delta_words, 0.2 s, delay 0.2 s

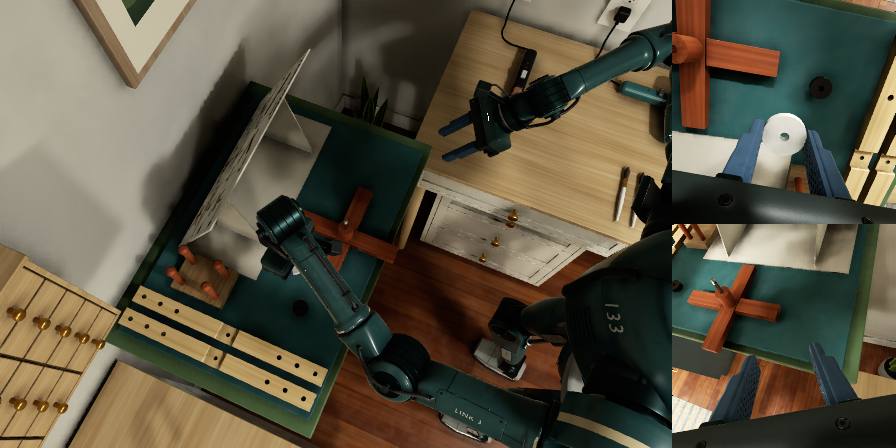R 211 926 543, -71 70 -4, -5 0 100, 48. L -98 970 307, 1 100 -3, -45 -2 -89, 38. Base. Camera 1117, -1 93 37, 100 2 0

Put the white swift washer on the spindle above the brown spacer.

R right 0 L right 63 down 3 away 70 tipaway 0 close 38 B500500500
